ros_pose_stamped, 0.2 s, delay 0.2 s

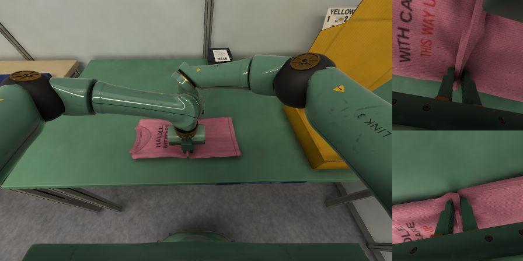R 552 27 17, 1 1 -100, 3 -100 -1, 14. L 426 29 17, 0 0 -100, 4 -100 0, 15. Base. Head 0 54. Camera 164 0 502, 58 0 -81, 0 -100 0
right_pose: {position: {x: 0.5519, y: 0.0270, z: 0.0174}, orientation: {x: -1.000, y: -0.015, z: -0.004, w: 0.003}}
right_gripper: {position: 0.0139}
left_pose: {position: {x: 0.4259, y: 0.0287, z: 0.0175}, orientation: {x: -1.000, y: -0.021, z: -0.002, w: 0.002}}
left_gripper: {position: 0.0146}
base: {forward: 0.0000, left: 0.0000, turn_left: 0.000}
head: {pan: -0.002, tilt: 0.949}

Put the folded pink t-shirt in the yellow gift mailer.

right_pose: {position: {x: 0.5521, y: 0.0270, z: 0.0159}, orientation: {x: -1.000, y: -0.015, z: -0.003, w: 0.003}}
right_gripper: {position: 0.0134}
left_pose: {position: {x: 0.4263, y: 0.0288, z: 0.0157}, orientation: {x: -1.000, y: -0.021, z: -0.001, w: 0.002}}
left_gripper: {position: 0.0116}
head: {pan: -0.005, tilt: 0.948}
